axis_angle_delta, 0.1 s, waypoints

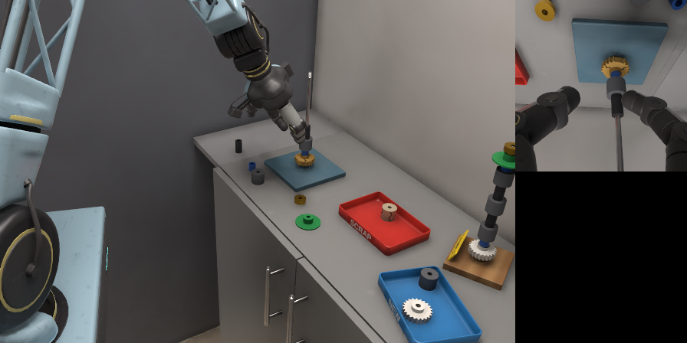R 565 556 950, 45 16 -88, -32 95 1, 43, tips 0 -35 176, 30 125 157, 0 32 178, -30 125 157. Camera 276 -498 1514, 17 83 -53, 98 -20 1

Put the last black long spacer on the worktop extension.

position: -1.0 1.4 0.3; rotation: 0.01 -0.13 -0.99 5.2; gripper: 4.3; thumb: 0.0 0.0 0.0; index: 0.0 0.0 0.0; middle: 0.0 0.0 0.0; ring: 0.0 0.0 0.0
